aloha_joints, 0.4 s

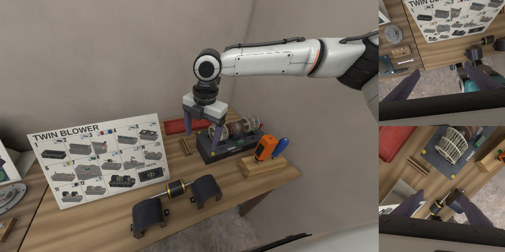R joints 111 35 -106 102 106 -83 116, 448 -142 211, 0 0 -100, -79 -61 0, 103. L joints 150 65 -113 112 -56 110 -132, 329 320 388, 0 0 -100, 0 -100 0, 128. Torso joints 405. Base. Camera 151 -21 561, 72 -19 -67, -25 -97 0
[2.610, 1.141, -1.976, 1.955, -0.972, 1.925, -2.304, 1.00, 1.940, 0.606, -1.850, 1.781, 1.858, -1.449, 2.031, 0.81, 0.405, 0.000, 0.000, 0.000]

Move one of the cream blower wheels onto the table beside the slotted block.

[2.610, 1.141, -1.977, 1.954, -0.973, 1.925, -2.305, 1.00, 1.940, 0.686, -1.873, 1.625, 1.850, -1.500, 2.091, 0.81, 0.405, 0.000, 0.000, 0.000]
